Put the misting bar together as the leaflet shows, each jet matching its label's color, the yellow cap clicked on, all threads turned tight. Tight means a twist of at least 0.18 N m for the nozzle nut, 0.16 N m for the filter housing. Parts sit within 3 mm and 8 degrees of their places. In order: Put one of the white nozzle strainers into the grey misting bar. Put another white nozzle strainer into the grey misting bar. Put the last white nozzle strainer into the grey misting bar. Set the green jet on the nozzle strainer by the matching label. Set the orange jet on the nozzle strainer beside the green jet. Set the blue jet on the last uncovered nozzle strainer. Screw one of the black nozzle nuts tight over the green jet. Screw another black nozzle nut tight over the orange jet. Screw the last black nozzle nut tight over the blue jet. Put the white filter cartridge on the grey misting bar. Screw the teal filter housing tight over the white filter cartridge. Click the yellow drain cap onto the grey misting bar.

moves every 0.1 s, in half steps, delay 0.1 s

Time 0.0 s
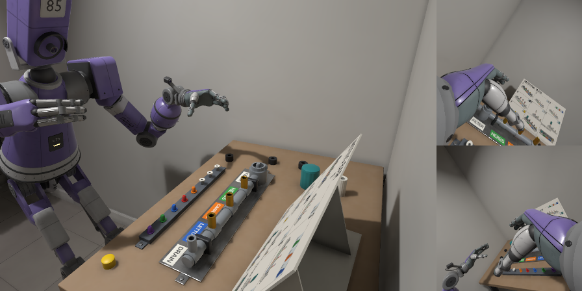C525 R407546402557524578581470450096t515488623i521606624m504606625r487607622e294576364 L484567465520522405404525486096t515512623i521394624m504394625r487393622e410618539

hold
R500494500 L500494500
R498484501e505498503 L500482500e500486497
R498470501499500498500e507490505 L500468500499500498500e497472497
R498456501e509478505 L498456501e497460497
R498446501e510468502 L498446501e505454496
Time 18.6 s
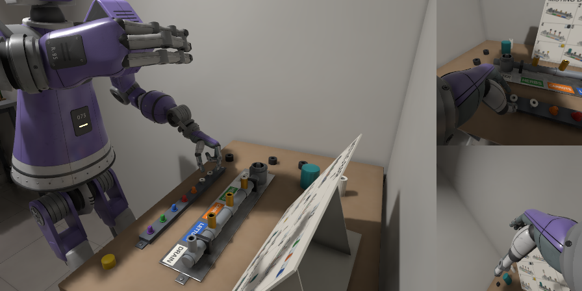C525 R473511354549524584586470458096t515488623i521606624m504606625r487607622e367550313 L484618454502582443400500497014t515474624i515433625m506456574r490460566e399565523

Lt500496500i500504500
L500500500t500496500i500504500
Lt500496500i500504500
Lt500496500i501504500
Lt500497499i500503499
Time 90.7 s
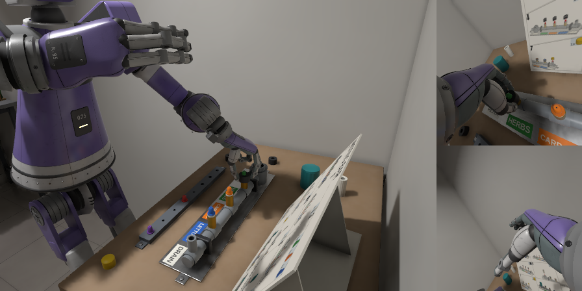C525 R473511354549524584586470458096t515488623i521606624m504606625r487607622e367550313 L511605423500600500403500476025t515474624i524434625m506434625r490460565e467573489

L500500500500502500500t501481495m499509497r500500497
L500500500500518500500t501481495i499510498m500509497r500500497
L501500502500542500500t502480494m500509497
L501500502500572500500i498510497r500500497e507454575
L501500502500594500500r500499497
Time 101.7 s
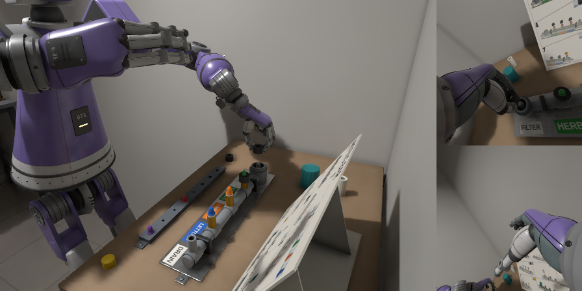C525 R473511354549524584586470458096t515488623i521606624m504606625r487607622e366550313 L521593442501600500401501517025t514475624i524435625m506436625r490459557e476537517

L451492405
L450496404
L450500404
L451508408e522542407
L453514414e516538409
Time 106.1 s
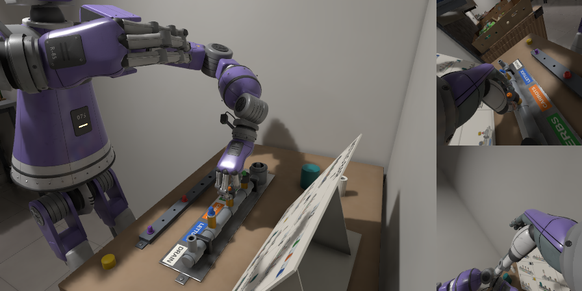C525 R472511353549524584586470458096t515488623i521606624m504606625r487607622e366550313 L500605402501600500563500577024t516473624i525434625m507435625r490457556e493535484

L500502503503606500500
L501502502502610499500
L501502502502608499500e502496395
L501502502502610499500
L501502502502604499500
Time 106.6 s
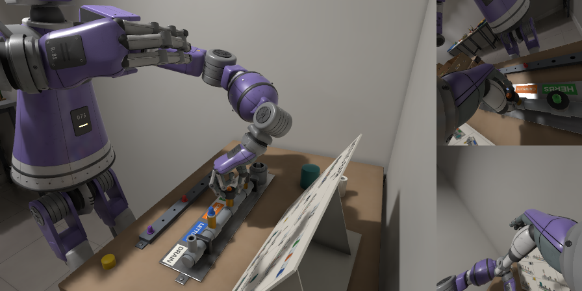C525 R472511353549524584586470458096t515488623i521606624m504606625r487607622e366550313 L500605402500600499599500489023t515473624i525435626m506435625r490457556e495535458

L501502502502586499500
L501502502502556499500t501488497i498508498m500506498
L503502500502506499500t500496499i499502499m500502499e501494492
L503502500502460499500t500501500i500499500m500499500e506496523
L503502500500424497500i500499500m500499500
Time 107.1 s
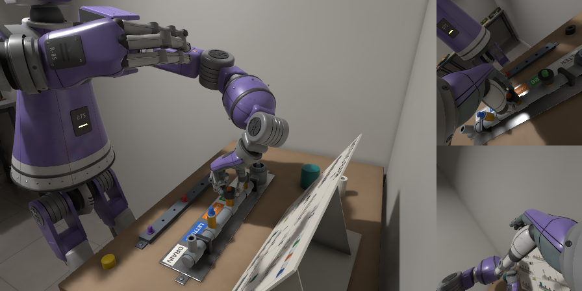C525 R472511353549524584586470458096t515488623i521606624m504606625r487607622e367550313 L500605402500600500592500461026t514474624i524433625m506434625r490457556e494534451

L501500502499402498500t501502500i500498500m500498500
L500500500497392500500t501502500i500498500m500499500e505506594
L502500499498392501500t501506500i500493500m500494499r500501502
L502498499498394501500t500506500i500493500m500491499r500501505
L500500500498392501500m500493499r500501505e492494604
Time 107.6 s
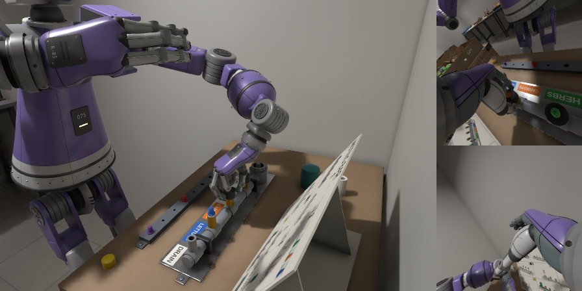C525 R473511353549524584586470458096t515488623i521606624m504606625r487607622e366550313 L500605402501600501586499551038t515480624i525427626m506427625r490458558e495536475

L500498500497394500500i499498500m501498500r500501505
L500498500497396500500r500501505
L499496498497408500500r500502504
L497498500497422500500r500501503e492474540
L497498500497432500500e491488530
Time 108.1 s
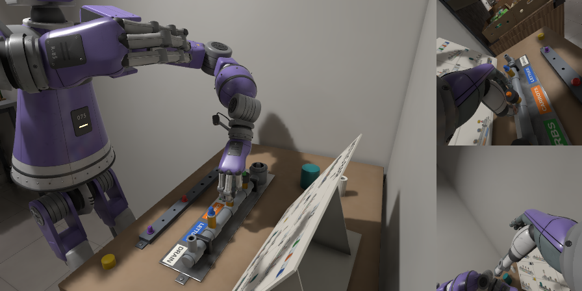C525 R472511354549524584586470458096t515488623i521606624m504606625r487607622e367550313 L500605403501600502517498599042t515482624i524425626m507425625r490460565e492531493

L496498498497432503500e483522529
L496500498498428501500e473554527
L500500500499426498500e468572518
L503500500499412498500
L503502500500400500500t500498500i500504499m500502500
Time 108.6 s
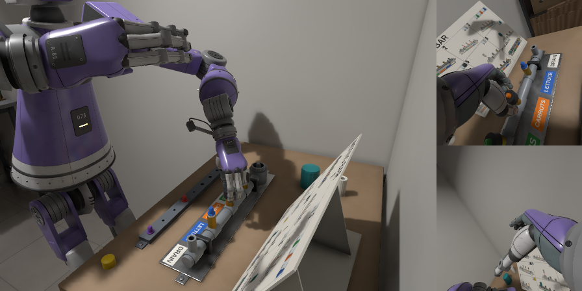C525 R473511354549524584586470458096t515488623i521606624m504606625r487607622e367550313 L500606403500600501450499586042t515482624i524425626m507425625r490460566e486543498

L503496497499396498500t500496500i500506499m500504500
L502500499499396498500t500496500i500505500m500504500
L502500499500412497500t500496500i500503500m500504500
L500500500502434499500t500497500i500503500m500504500
L498500501503464500500t500497500i500504500m500504500
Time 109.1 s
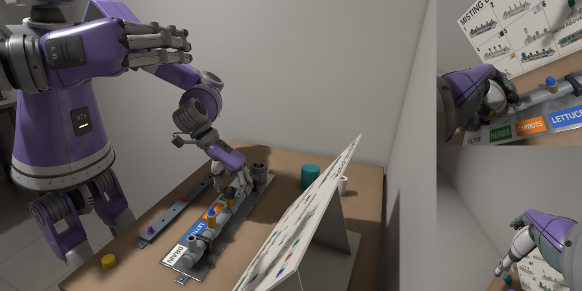C525 R473511353549524584586470458096t515488623i521606624m504606625r487607622e367550313 L500605402500600499403501522032t515477624i524431625m507430625r490460566e483557484

Lt500501500i500504500m500504500
Li500504500m500504500
Li500499500m500504500
L499502498500504500500m500505500
L499502498500522500500t501493499i500503499m500502499r500500499
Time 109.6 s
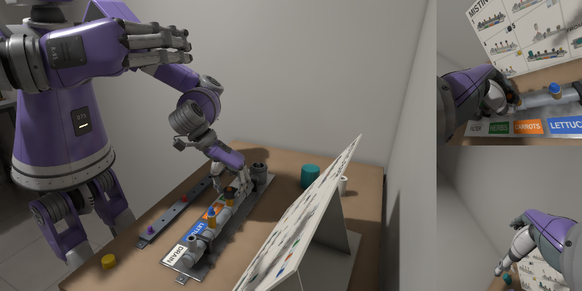C525 R473511353549524584586470458096t515488623i521606624m504606625r487607622e367550313 L500605402500600500402500518029t515478624i524433625m507435625r490460566e483558483

L500502500500548500500t501486498i499507499m499505498r500500497
L500500500500576500500t502481496i499510498m499507497
L500500500500596500500t501486496i499507498r500500497e507444566
L500500500501602502500t500485496i499508498m500507497r500500497
L498500501501604502500t500485496m500508497
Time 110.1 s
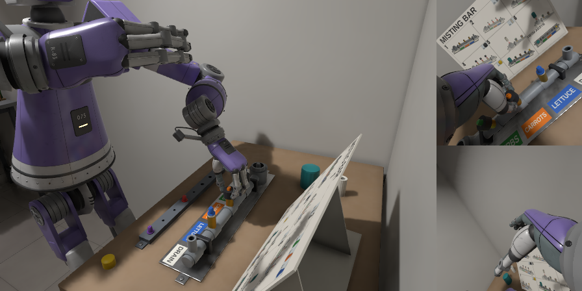C525 R473511354549524584586470458096t515488623i521606624m504606625r487607622e367550313 L500605402501600501436499577024t516474624i524435625m506436625r490460562e485547496

L498500501498596501500t499485496i499509497r500500497e524428514
L498500501498582501500e534418491
L501500502500574503500r500499497e532428476
L504500502501570502500
L504500502500570500500
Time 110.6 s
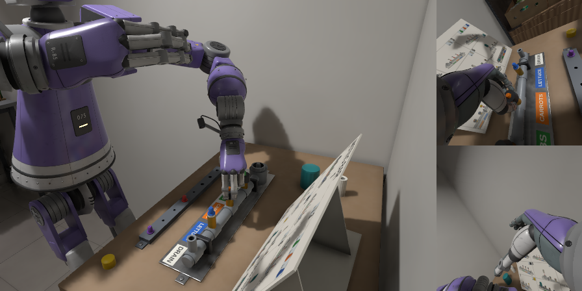C525 R473511353549524584586470458096t515488623i521606624m504606625r487607622e367550313 L500605402501600501508499600024t516474624i524435625m506436625r490459558e491531494

L503500503500572500500r500499498
L501500502501586502500
L501500502501600502500
L501500502501606502500e516512409
L501500502501606502500
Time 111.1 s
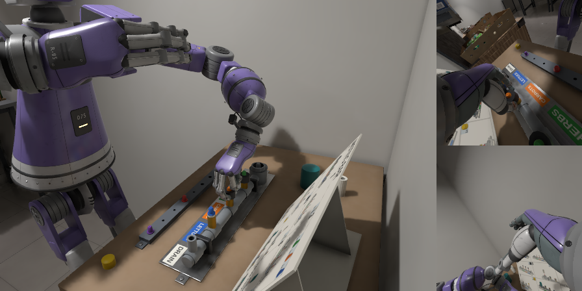C525 R473511353549524584586470458096t515488623i521606624m504606625r487607622e367550313 L500605402501600500578500563024t516473624i525434625m506435625r490458556e494535479

L501500502503608500500
L503498500503606500500t498486497r500499500e502496395
L503498500502604499500
L503500500502602499500
L503498500502584499500e491488432
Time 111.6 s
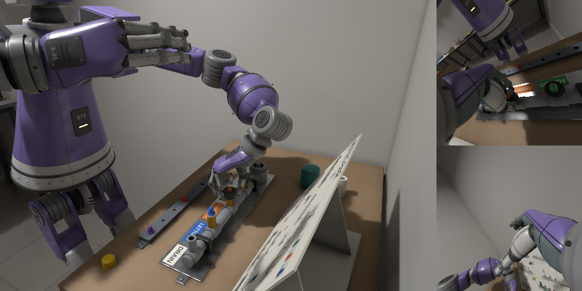C525 R472511354549524584586470458096t515488623i521606624m504606625r487607622e367550313 L500605402500600499596500471024t515473624i524434625m506435625r490457556e494535454

L502498499503556500500t499490497i498507498m500506497
L502498499502508499500t500497499i500502499m500502499
L502498499502462499500t500501500i500499500m500499500
L500498500502426499500t500501500i500499500m500499500
L500500500500402500500t501502500i500498500m500499500e509506575
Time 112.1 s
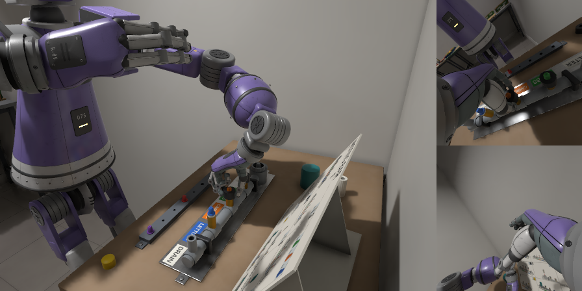C525 R473511354549524584586470458096t515488623i521606624m504606625r487607622e367550313 L500605402501600500597499477027t514475624i525432625m506432626r490457556e494535455

L500500500500396500500t501503500i500498500m500499500
L501498502500392500500t501506500i500494500m500493500r500501502
L501500502498392501500i499493500m500492500r500501505e495498605
L500500500497394500500i499495500m500494500r500501505
L498500501497398500500r500501505
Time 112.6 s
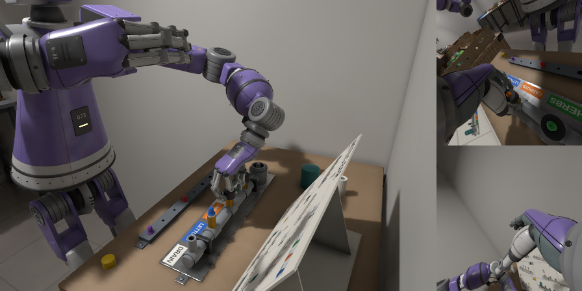C525 R473511354549524584586470458096t515488623i521606624m504606625r487607622e366550313 L501605402501600501574499568041t515481624i524425625m506424626r490458560e494534480

L498500501498402501500r500501505e488480577
L498500501498412501500r500501504
L497500500497426500500r500501503
L497498500497432500500
L497500500498430501500e483522527
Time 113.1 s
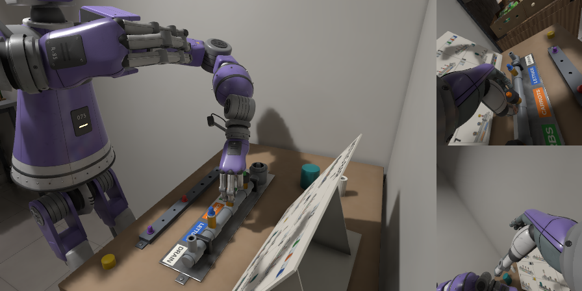C525 R473511354549524584586470458096t515488623i521606624m504606625r487607622e367550313 L500605403501600500505499600042t515481624i524425625m506424626r490460566e492530494

L496500498500428500500e473556527
L500500500500426500500e468574518
L503500500500412500500
L504500499499400498500t500498500i500502500m501503499
L503498497500394497500t500496500i500504500m501505499
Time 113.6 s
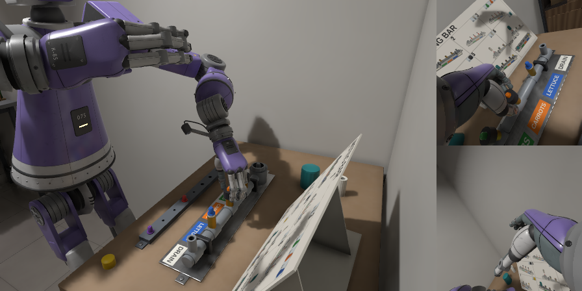C525 R473511354549524584586470458096t515488623i521606624m504606625r487607622e367550313 L500605402500600500434500576041t515481624i524425625m506425625r490460566e485546496

L502500499500398497500t500496500i500504500m500505500
L500500500500414497500t500496500i500504500m500504500
L500500500502436499500t500497500i500504500m500504500
L500502500503466500500t500497500i500504500m500505500
L500502500501488502500t500501500i500504500
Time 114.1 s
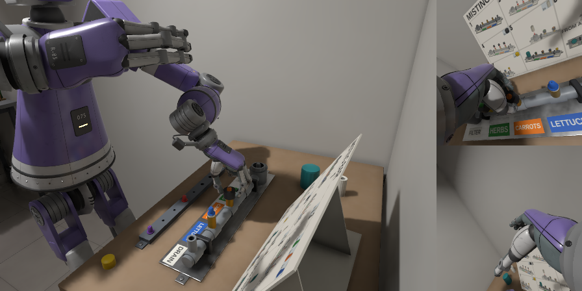C525 R473511353549524584586470458096t515488623i521606624m504606625r487607622e367550313 L500605402501600500402501518030t515477624i524432625m506432625r490460566e483558483

Li500504500m500504500
Li500504500m500505500
Li500504500m500500501
Lt500496500i500501500m500501500
L498502501502514499500t501489498i499503499m500504498r500500498
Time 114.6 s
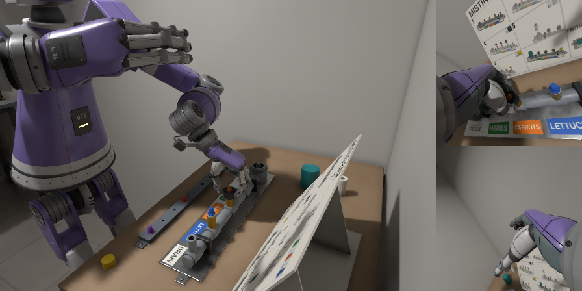C525 R473511353549524584586470458096t515488623i521606624m504606625r487607622e367550313 L500605402500600500401500517028t515478624i524435626m506435626r490460566e483558482

L498502501502536499500t501483496i499507497m500508496r500500497
L500500500500560500500t501482495i498509497m500509496
L500500500500584503500t501482496i499510497m499509497r500500497
L498500501501600502500r500500497e509440562
L498502501500608500500
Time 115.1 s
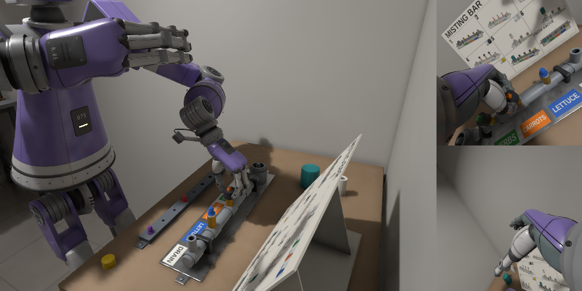C525 R473511354549524584586470458096t515488623i521606624m504606625r487607622e367550313 L500605402500600501430499571024t516475624i524435625m506436625r490460561e485548495

L498502501498600501500i498511497r500500497e517436527
L500500503498586501500
L501500502500576503500t499484495r500499497
L501500502501576502500
L501500502500574500500
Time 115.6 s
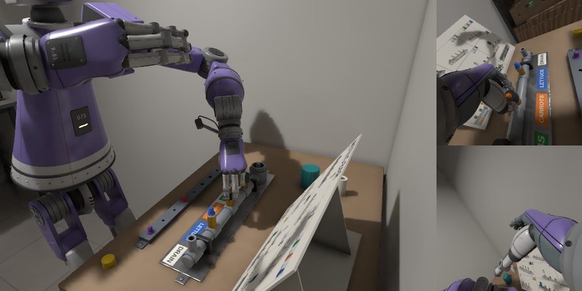C525 R473511353549524584586470458096t515488623i521606624m504606625r487607622e367550313 L500605402501600501502499600024t516474624i524435625m505436625r490459557e489536496

L503500503500578500500t498485496r500499499
L504500502501588502500
L503500500501600502500
L503500500501606502500r500499499
L503500500501606502500e515502401
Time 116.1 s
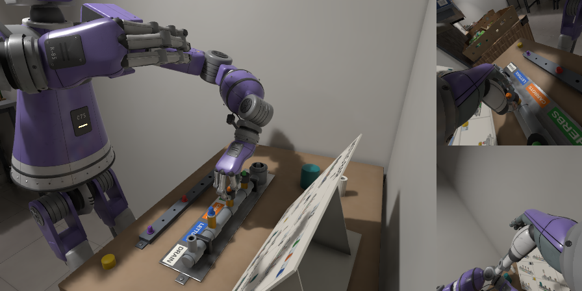C525 R472511354549524584586470458096t515488623i521606624m504606625r487607622e367550313 L500605402501600500576500565024t516474624i524435625m505436625r490458556e493539480

L501500502502608499500
L503500500502608499500
L503500500503608500500e501484396
L503500500503602500500t497485496m501510496
L503500500502588499500
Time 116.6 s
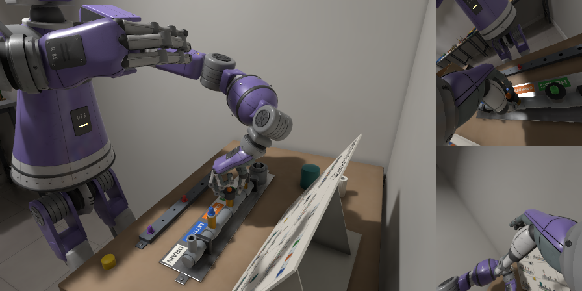C525 R473511354549524584586470458096t515488623i521606624m504606625r487607622e367550313 L500605402500600499597500474024t515474624i524435625m505435625r490457556e494537455

L503500500502566499500t498488497i499509498m501508497e495488453
L503498500502518499500t500495499i499503499m500503499
L503498497502470499500t501500500i500499500m499500500
L502500499502430499500t501501500i500498500m499499500
L503500500502406499500t501502500i500498500m499499500e508508571
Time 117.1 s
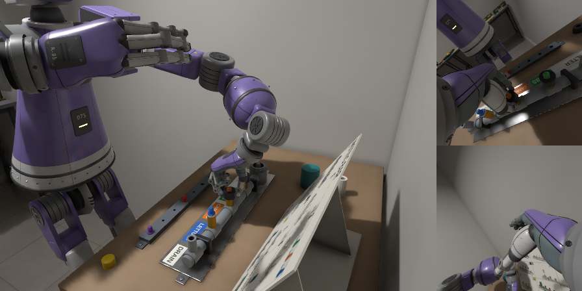C525 R473511353549524584586470458096t515488623i521606624m504606625r487607622e367550313 L500605402500600500596499472028t515475624i525433626m506433626r490457556e494537454

L501500502500394500500t501503500i499499500m500499500
L500498500500392500500t501505500i499494500m500495499r500500501
L500498500500392500500t500506500i499492499m500491499r500502505e495500602
L500500500498394501500t500504500m501492499r500503506
L500500500498394501500i500497500m501496500r500502507
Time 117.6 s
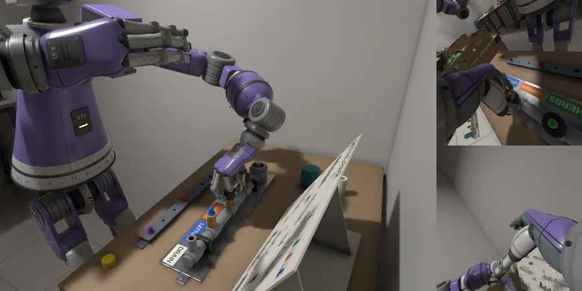C525 R473511354549524584586470458096t515488623i521606624m504606625r487607622e367550313 L500605402501600501577499564042t515481624i523425625m506424625r490459560e494537479

L500500500497396500500m501500500r500501505e484482585
L498498501497404500500r500500504
L498498501498418501500i500501500m500501500
L497500500498428501500e488498533
L496500498498428501500e478530530
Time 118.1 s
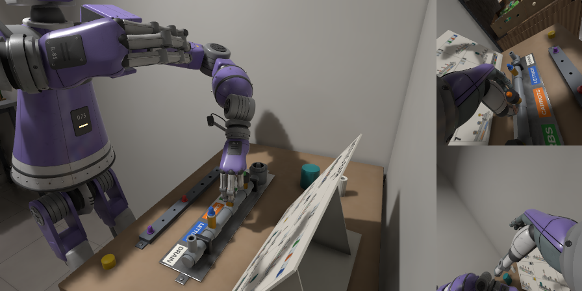C525 R473511354549524584586470458096t515488623i521606624m504606625r487607622e367550313 L500605403501600501504499600043t515482624i523425625m506424625r490460566e490534495

L496500498498424501500e468558524
L500500500499418498500e463576512
L503500500500406497500
L503502500502396499500t500496500i500504500m500504500
L503496497499394498500i500505500m500505500
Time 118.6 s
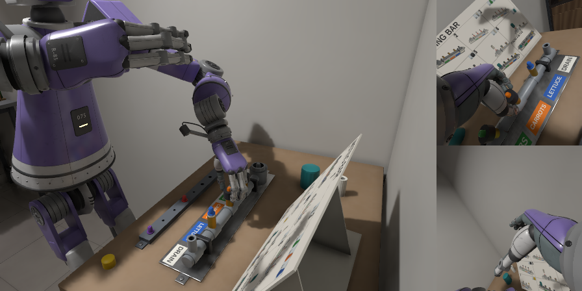C525 R473511354549524584586470458096t515488623i521606624m504606625r487607622e367550313 L500605403500600501431499572041t515481624i523426625m506425625r490460566e483551496

L502500499499400498500t500496500i500505500m500505500
L500500500500418497500t500496500i500505500m500505500
L500500500502446499500i500505500m500505500
L498502501503472500500t500497500i500505500m500505500
L500502500503492500500t500502500i500505500m500505500
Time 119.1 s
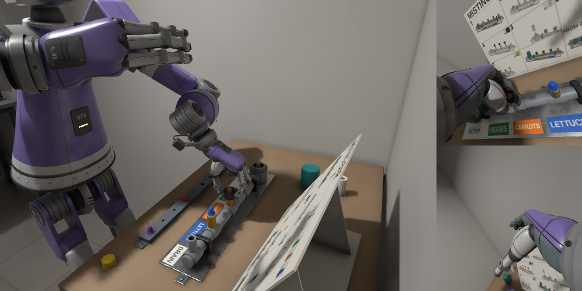C525 R473511353549524584586470458096t515488623i521606624m504606625r487607622e367550313 L500605402500600499402501517028t515477624i523434625m506433625r490460566e480562483

Li500502500m500505500
Lt500494499i500502499m500502499
L497502500500510500500t501486497i499505498m500505497r500500497
L497500500500530500500t501480495i499508497m500507496
L500500500501556502500t501485497i499507498r500500497
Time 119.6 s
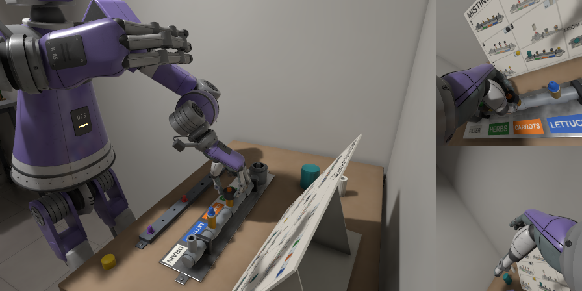C525 R473511353549524584586470458096t515488623i521606624m504606625r487607622e367550313 L500605402501600500404501526025t516475624i524435625m506435625r490460563e480561485

L500500500501582502500r500500497e512450562
L500500500500600500500t501485497i499508498
L498502501500604500500t501484496m499508497r500500497
L498502501500602503500r500499497
L498500501500592503500e529430510
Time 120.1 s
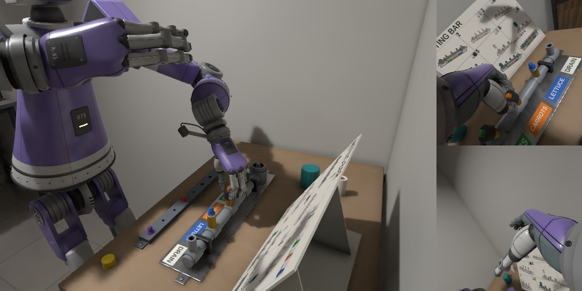C525 R473511354549524584586470458096t515488623i521606624m504606625r487607622e366550313 L500605402500600501458499591024t516474624i524435625m506435625r490460559e484547498

L500500503498584501500i498509497r500499498e538422490
L503500503500578500500
L503500503500574500500r500499498
L503500503501576502500
L501500502501588502500e516506446
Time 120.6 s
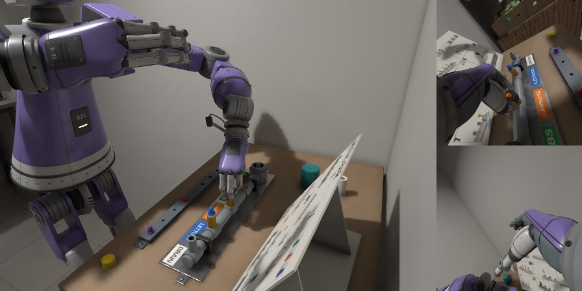C525 R472511353549524584586470458096t515488623i521606624m504606625r487607622e367550313 L500605402501600500530499595024t516474624i523434625m506435625r490458556e491536492

L501500502501598502500
L501500502501604502500t499486496r500499500
L501500502501608502500
L501500502502608499500e511498396
L503500500502606499500
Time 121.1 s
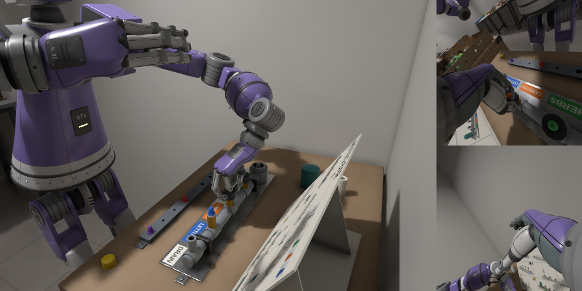C525 R473511354549524584586470458096t515488623i521606624m504606625r487607622e367550313 L500606402501600499595500532024t516474624i523434625m506435625r490457556e494539470

L503500500503608500500e501482396
L503500500503604500500
L503500500504586499500
L503500500503564497500t499488497i499508498m500507498
L503500500502518499500t500496499i500503499m500503499
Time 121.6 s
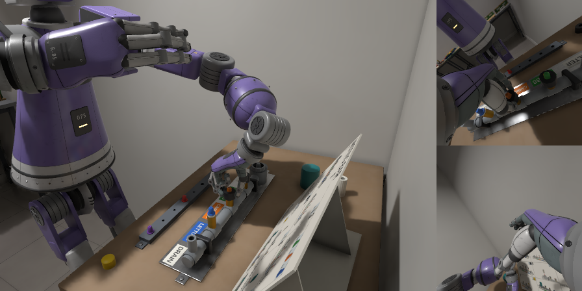C525 R472511354549524584586470458096t515488623i521606624m504606625r487607622e367550313 L500606402500600500587500451024t515474624i523434625m506434625r490457556e493536450

L502500499502470499500t500501500i500499500m500499500e503498513
L503500500502430499500i500499500
L501500502502406499500t501502500i499498500m500499500
L500500500500398500500t501503500i499499500m500499500e505508589
L500500500500394500500t500506500i499496499m500495499r500500501
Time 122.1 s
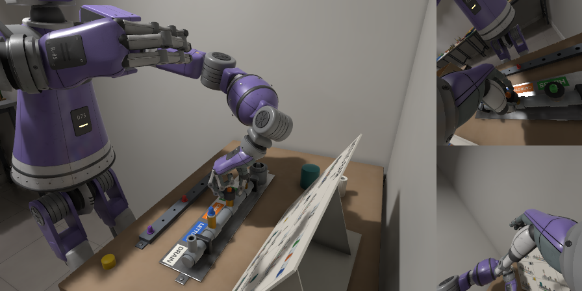C525 R473511354549524584586470458096t515488623i521606624m504606625r487607622e367550313 L500606402501600500600499510030t516476624i523431625m506431626r490457556e495537463

L500500500498392501500i500493500m500492499r500502505e495500605
L498500501498392501500i500493500m501494500r500503506
L500498503498394501500t500502501i501497501r500502507
L498500501498396501500r500501505
L498500501500404500500e488478564
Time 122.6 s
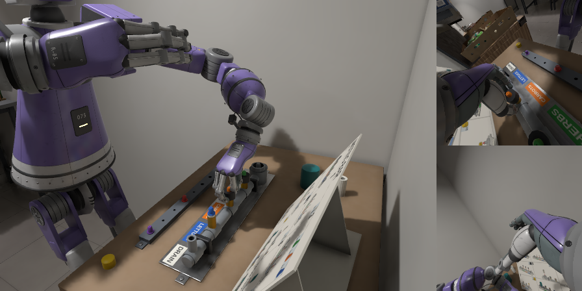C525 R473511354549524584586470458096t515488623i521606624m504606625r487607622e366550313 L501606402501600501547499588042t515481624i524424626m506424625r490460564e492536488

L497500500498416501500r500500502
L497498500498426501500e489496534
L497500500498428501500e480528529
L497500500498426501500e471556524
L499500498499420498500e463576515
